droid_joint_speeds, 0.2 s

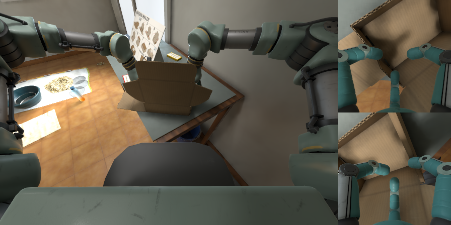R joints 105 27 -103 97 -99 89 15, 498 -74 106, -3 14 -99, -91 -42 -3, 31, tips 0 -18 133, 31 17 141, -15 9 132. L joints 111 31 -122 93 -68 62 -69, 525 91 93, -3 -42 -91, -9 -90 42, 49, tips 0 32 133, 27 -15 132, -30 -16 133. Torso joints 289. Base. Head 0 54. Camera 96 2 495, 59 0 -81, 0 -100 0

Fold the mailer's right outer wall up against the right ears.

[0.02, 0.00, 0.02, 0.01, -0.02, -0.01, 0.02, 0.73, 0.000, 0.000, 0.000, -0.021, -0.007, -0.004, 0.000, 0.000, 0.000, 0.00, 0.02, 0.00, 0.02, 0.00, -0.01, 0.00, 0.59, 0.000, 0.000, 0.000, 0.000, 0.000, 0.000, 0.005, 0.000, 0.000, 0.001, 0.000, 0.000, 0.00, 0.00, 0.00]
